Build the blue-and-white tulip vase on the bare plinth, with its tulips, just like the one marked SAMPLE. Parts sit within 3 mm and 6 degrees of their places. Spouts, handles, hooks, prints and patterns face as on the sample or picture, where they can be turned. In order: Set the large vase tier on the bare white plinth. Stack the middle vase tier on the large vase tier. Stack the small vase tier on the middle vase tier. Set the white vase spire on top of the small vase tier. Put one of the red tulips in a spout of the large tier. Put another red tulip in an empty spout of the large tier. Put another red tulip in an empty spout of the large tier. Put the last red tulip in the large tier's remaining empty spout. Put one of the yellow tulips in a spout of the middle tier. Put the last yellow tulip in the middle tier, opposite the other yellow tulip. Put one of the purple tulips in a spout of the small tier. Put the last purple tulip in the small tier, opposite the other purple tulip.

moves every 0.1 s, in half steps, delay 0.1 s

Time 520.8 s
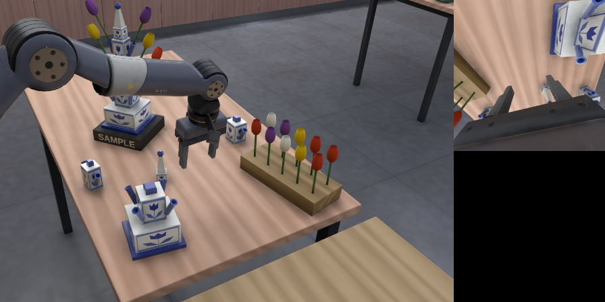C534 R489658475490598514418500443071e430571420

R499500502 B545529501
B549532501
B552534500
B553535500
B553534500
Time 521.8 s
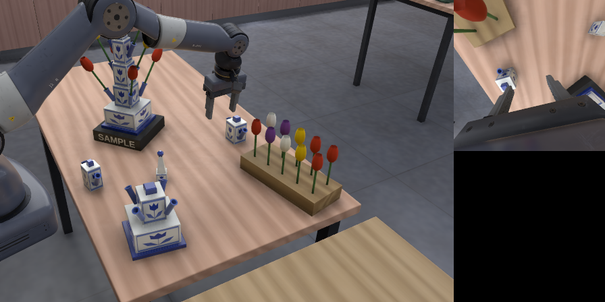C534 R502658533490599514418499443071e443571479

B509506500
hold
hold
hold
hold
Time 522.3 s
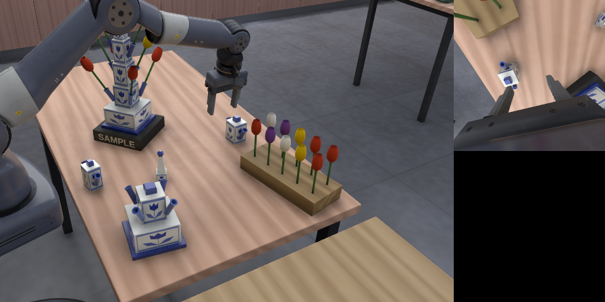C534 R503658539490599514418499443071e444571485

hold
hold
R513496507500500500496
R528496515
R541502522
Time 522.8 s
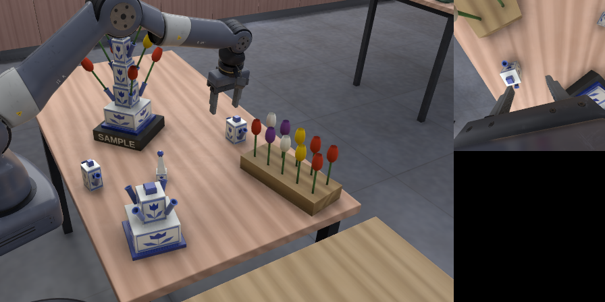C534 R505658540490599514418499443067e445573486

R547508527
R540516524
R529522518
R518524513
R507522507
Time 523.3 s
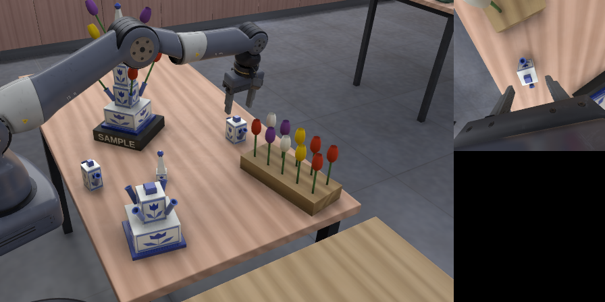C534 R516662546489599513418499443067e453592490

R500512503
R499504502
hold
hold
hold
R496516499501500498500
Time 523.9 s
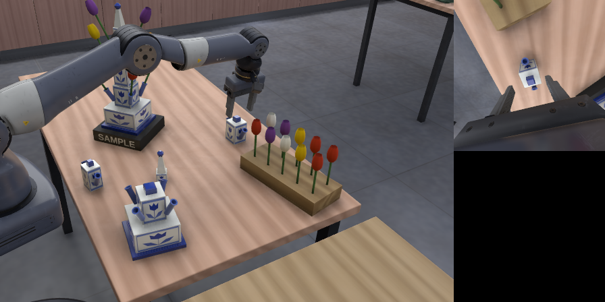C534 R516665548490599514418499443067e454596491

R494534501
R492550504
R491560506
R491554506
R494542505501500498488
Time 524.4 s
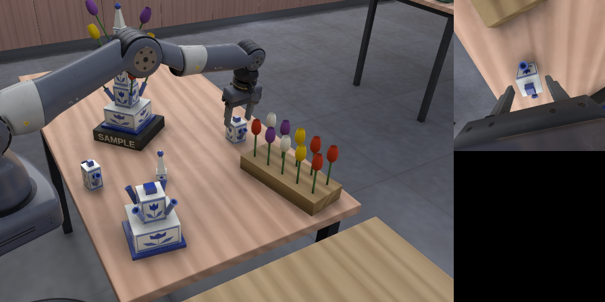C534 R515674548490599514418500443067e454599492

R496528502
R497520500
hold
R500502500
R498498499500500500485
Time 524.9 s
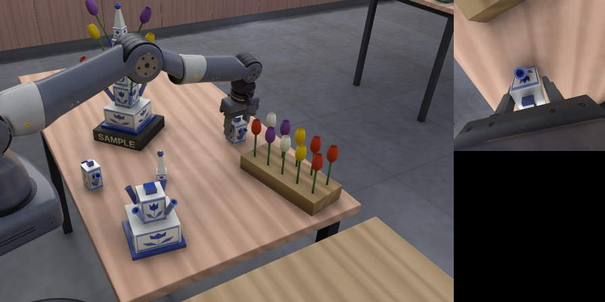C534 R514683550491599514418500443055e454602493

hold
hold
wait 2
R500498500500500500490
hold
hold
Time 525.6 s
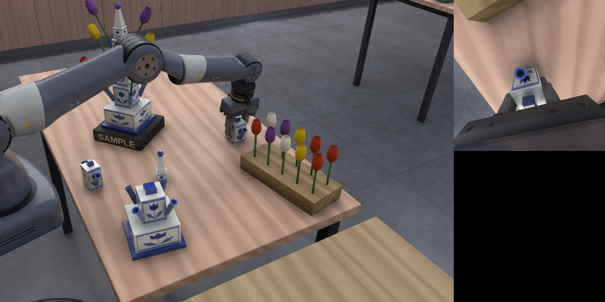C534 R514683550490599514418500443046e454603494

hold
R498476496
R495452489500502500500
R487436466
R478434442500502500500
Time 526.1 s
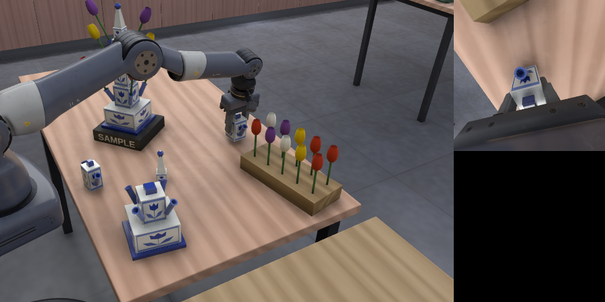C534 R514679549491599514418500443046e453598493

R471432427500502500500
R467438422500504500500
R466442417499504502500
R463442414499504502500
R463444414499504502500
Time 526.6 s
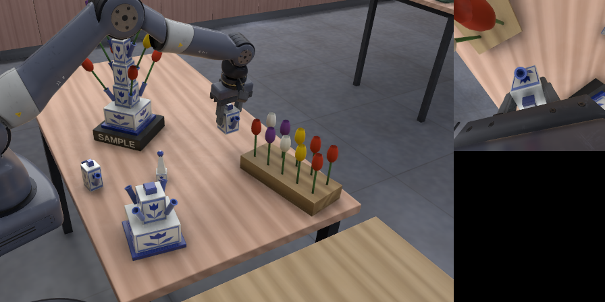C534 R506662530491599515416501446046e446570481

R463448414500506500500
R462450416500506500500
R460450415499508502500
R457452412499508502500
R455456411499508502500
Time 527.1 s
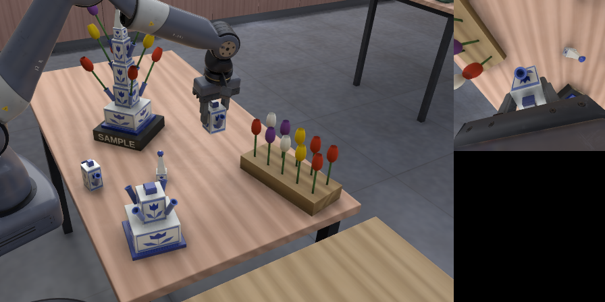C534 R496648507492598515413500451046e434550466

R455462411499508502500
R454468410499506502500
R453472407500506500500
R455476408498506499500
R453480407497506500500
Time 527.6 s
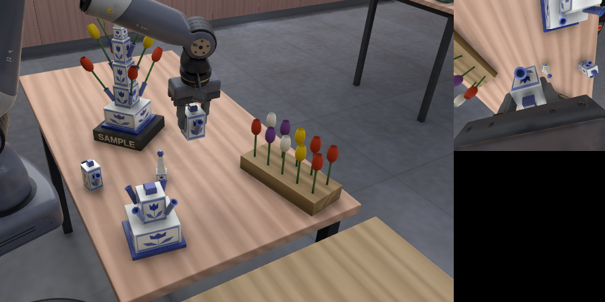C534 R485640485492598516410500456046e419538452

R455482406499506502500
R455486406499506502500
R455492406
R456500407500504500500
R460510412
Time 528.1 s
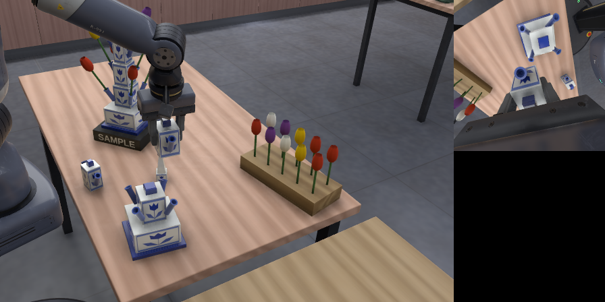C534 R471635457493599516408500462046e405532443

R471520435499502502500
R482528460
R492528480
R499522494
R501512498
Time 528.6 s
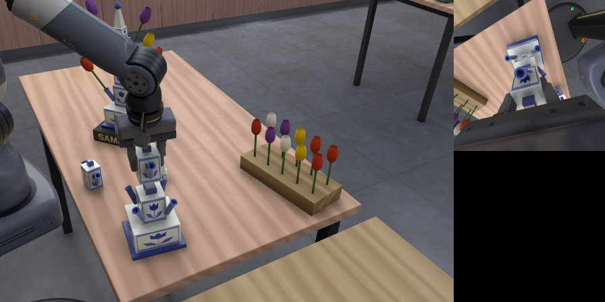C534 R464640442493598516407499464046e402531439

R500504500
hold
hold
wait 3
R502500501
hold
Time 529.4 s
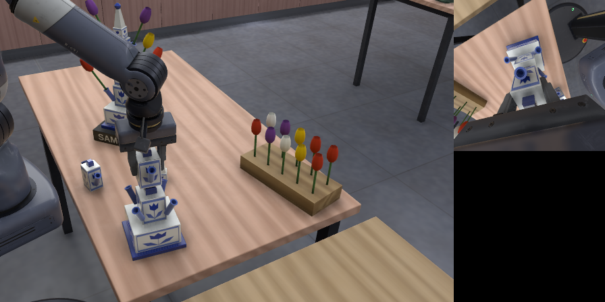C534 R464643442493598516407499464046e404532439

hold
hold
R500506500
R502512501
R502516501
R499516502
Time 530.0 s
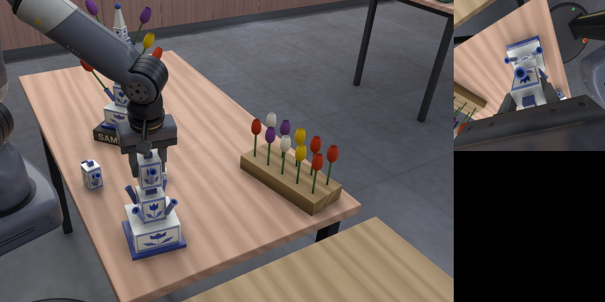C534 R465645442493598516407499463046e405532439

R497518500
R498518499
R500516500
R500510500
R500506500
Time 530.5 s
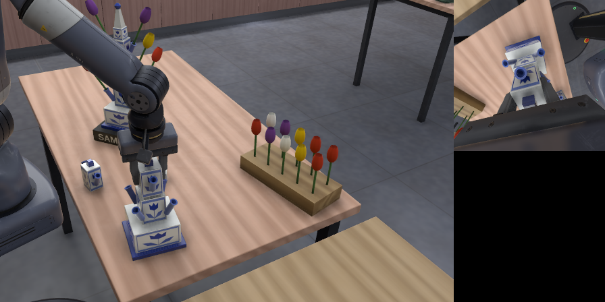C534 R465650443493598516407499464046e409533439

R500502500
hold
hold
R500502500500500500517
hold
hold
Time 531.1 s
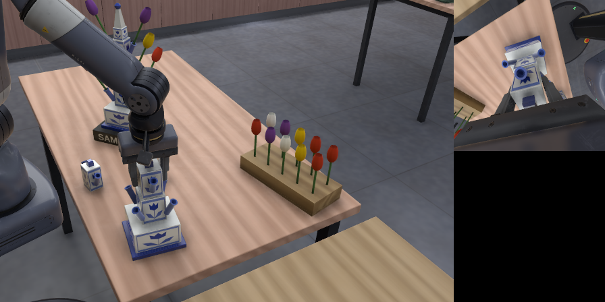C534 R465650443493598516407499464057e409533439

hold
R500486497
R502464494
R500444493
R499428494500498500500
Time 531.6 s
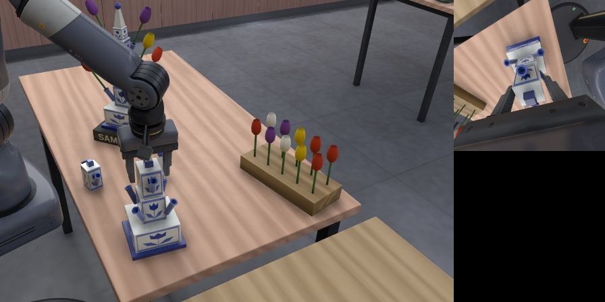C534 R465647442493598516407499464063e407533439

R483430510502496501495
R456446537503494502500
R436474562503490502500
R426506572505486504500
R427532573505484506500
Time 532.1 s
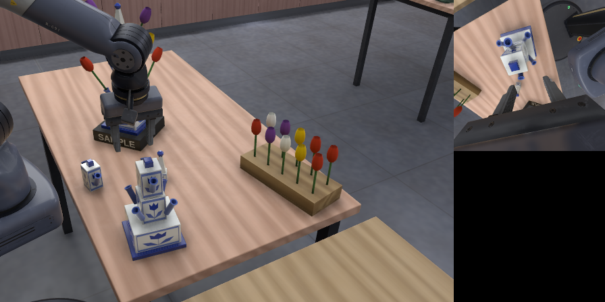C534 R454632451491598517409499458058e391529441

R430548570508482506500
R435558567511482505500
R436564565511482505500
R437568563510482507500
R438568562509484504500
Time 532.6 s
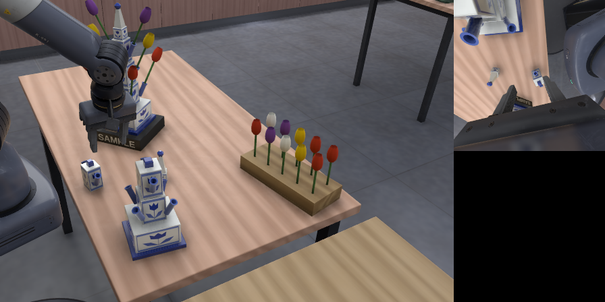C534 R436647469483596522418498443058e389529443

R443566555508488503500
R452560547506492502500
R465550534503494502500
R478538521
R487524511
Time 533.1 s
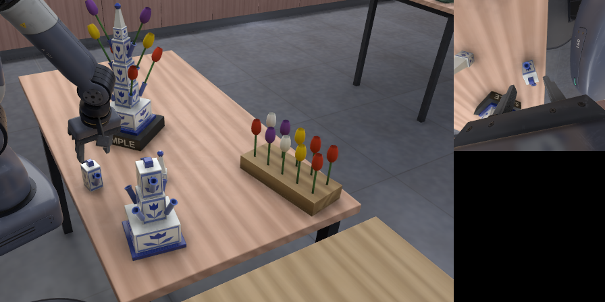C534 R424662481478594525423499436058e402532451

R496510505
hold
hold
hold
R495520504503500500500
R489540512
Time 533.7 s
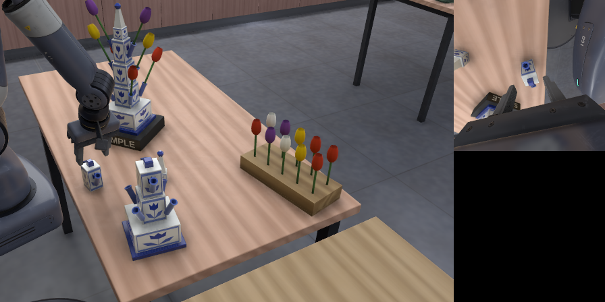C534 R422665483477594525424499436058e405533453

R486556517
R484562516
R486556512
R490542510501500498488
R493528507
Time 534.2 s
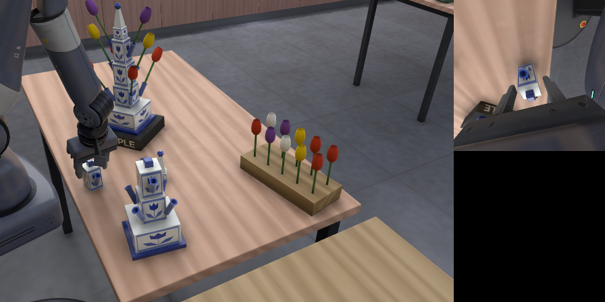C534 R419679487477594527424500436058e421541464

R496516502
R497506500
hold
hold
R501500498500500500485
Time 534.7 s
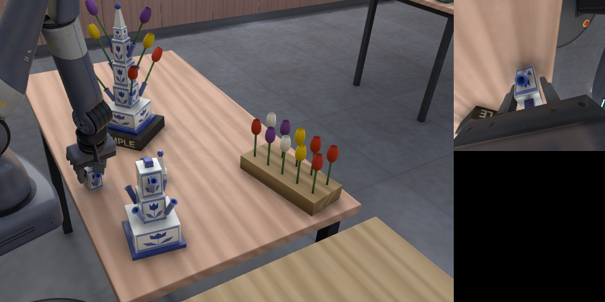C534 R418683488478594527423501436046e425545468

hold
hold
hold
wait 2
R500484500500500500490
R501466498
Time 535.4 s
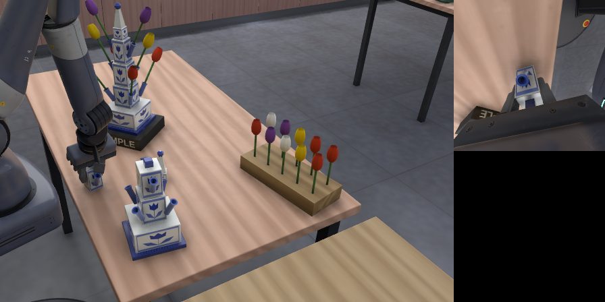C534 R418684488478594527423501436037e425545468

R511444488502502501500
R522426476502504501500
R533418465500506500500
R542416456498508499500
R544416453499510502500
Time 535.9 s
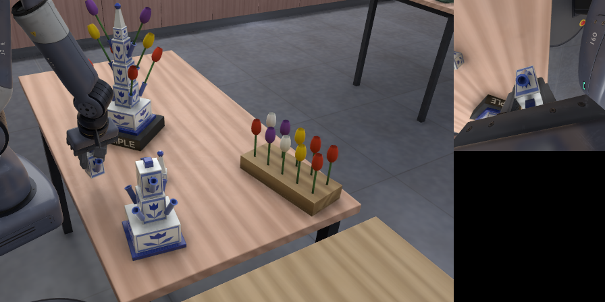C534 R422668483479594528422501438037e408534454

R545416454499510502500
R547418455499512502500
R549416456500514500500
R549418459500514500500
R552418459499514502500
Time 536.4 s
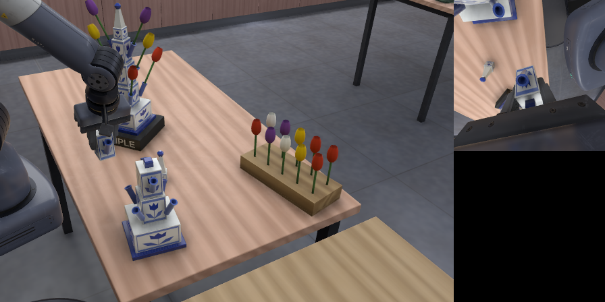C534 R435645471482594529415500447037e388529443

R554420455499514502500
R555426454500512500500
R559432449500510500500
R562444444500510500500
R567466437500508500500
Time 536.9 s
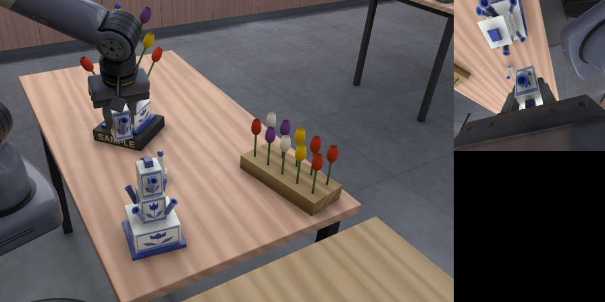C534 R448625459485594531410499457037e384529441

R564492438500506500500
R551516450
R529530469500502500500
R512530487
R502522497
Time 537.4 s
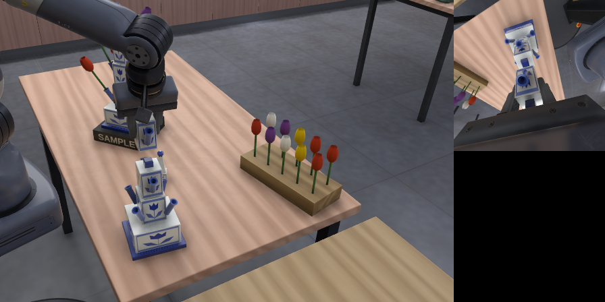C534 R463621445486594532407499462037e398530438

R500512500
hold
R500502500
hold
hold
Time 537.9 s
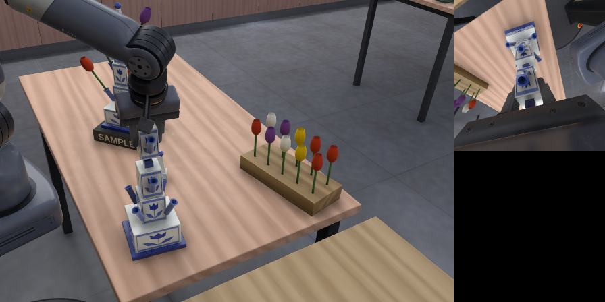C534 R464626444486594532407499463037e400531438

hold
R497508498
R497516498497502500500
R497522498
R498524499
R500522500
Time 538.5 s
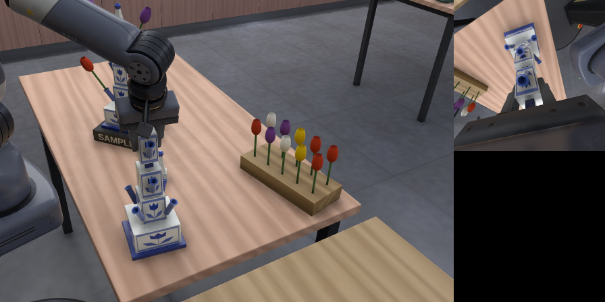C534 R464629443486594531407498463037e401531438

R500516500
R500508500
hold
hold
R498502499500500500517
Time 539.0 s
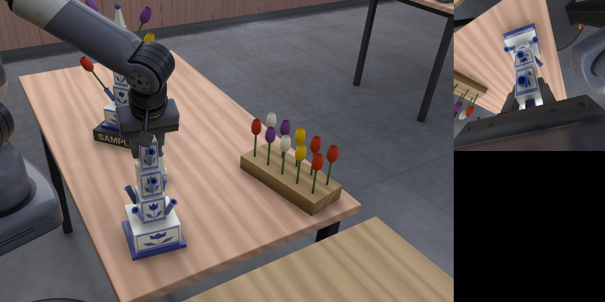C534 R464633443486594531407499463037e403531437

hold
hold
hold
R502488497
R504466491
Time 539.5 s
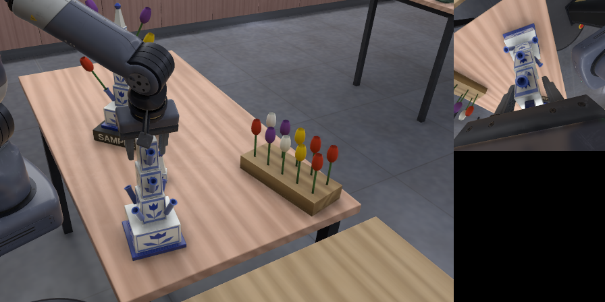C534 R464633443486594531407499463054e403531437

R506444485
R510430483
R514432505500502500494
R519442546499504502500
R523460578499506502500
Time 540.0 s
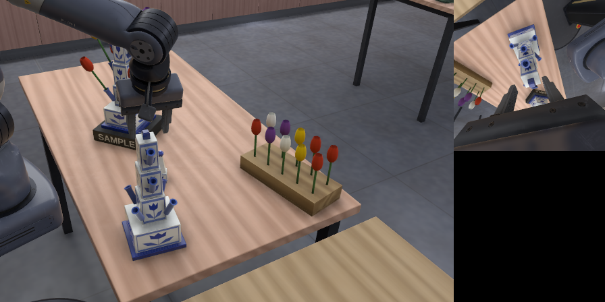C534 R467617442487594531407498464050e398530438

R527484593499506502500
R529508600499508502500
R528524601499510502500
R528534599500512500500
R527542596498512499500
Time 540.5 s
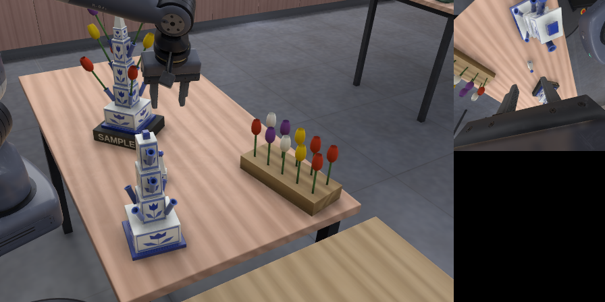C534 R474617468487595529404496471048e402531443

R525550592498512499500
R522556590498512499500
R516562583498512499500
R513568578497512498500
R500576562498510496500
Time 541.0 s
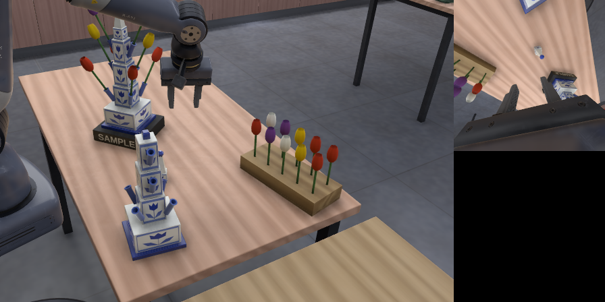C534 R480632493491596528402496482048e414535451

R484586540498508496500
R464584506498506496500
R447574471498506496500
R443560452
R447548450500504497500
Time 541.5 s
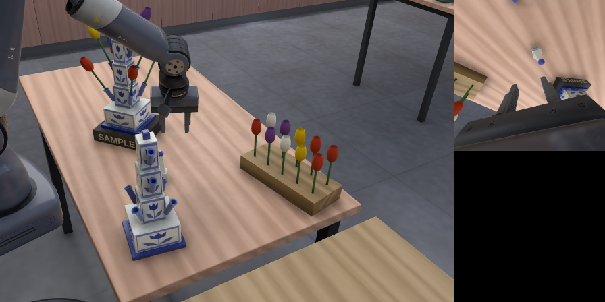C534 R472653496496596526401498489048e419538457

R461536462
R474528474
R488520486
R494510495
hold
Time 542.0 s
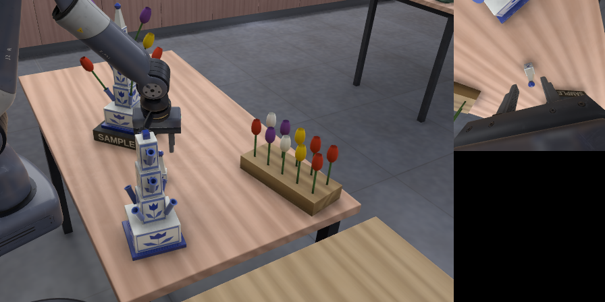C534 R464662488497597526400499490048e418538455

hold
hold
R499522504
R498548513498502499500
R496570519
R496578519
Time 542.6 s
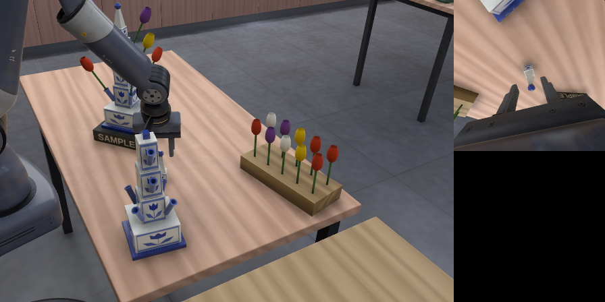C534 R464667490497597525400500491048e422540458

R497576518
R498564516500500500488
R499546512
R498530506
R498512503
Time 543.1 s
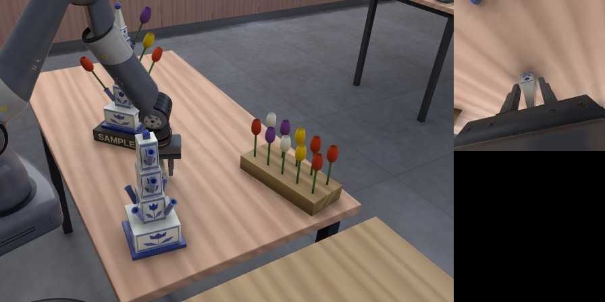C534 R463685495497597525400499491036e435551466

hold
hold
R500498497500500500485
hold
hold
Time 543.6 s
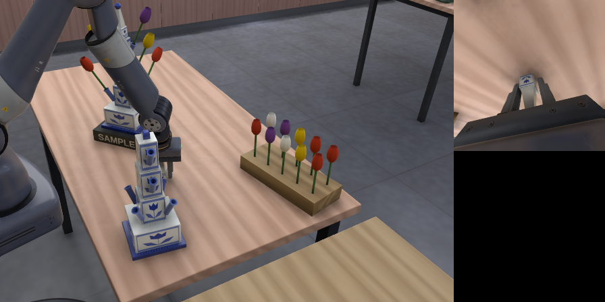C534 R463687496497597525400499491032e437552467

hold
hold
hold
R500474500501500498490
R500446500
R498418496500498500500
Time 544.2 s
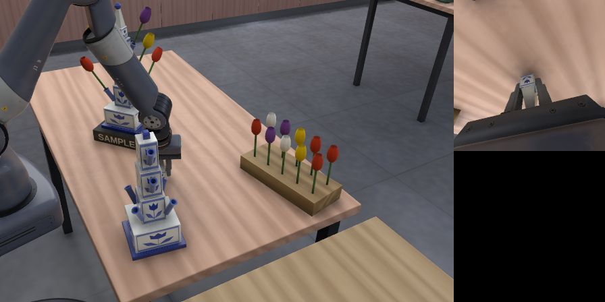C534 R463683496498597526400500491028e435551466

R500400493499494502500
R502392487500494500500
R502392480502494501500
R503394472502492501500
R504396464500490500500
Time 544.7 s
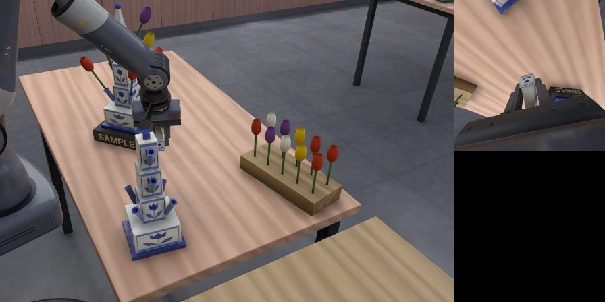C534 R464656492496597525401500486028e416537456

R504402454500488500500
R505406445499488502500
R506408437499488502500
R502412435500486500500
R501412434500486500500
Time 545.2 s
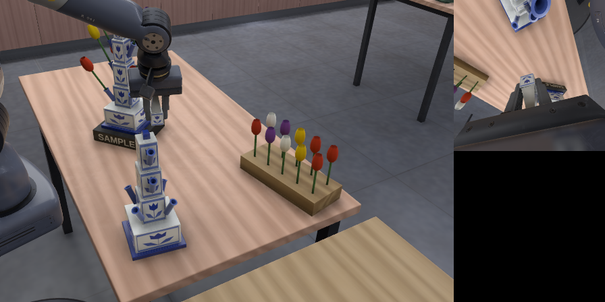C534 R465629477493597525403499475028e399531446

R500414431500488500500
R498420427500490500500
R497426419500492500500
R498450410499494502500
R502474405499494502500
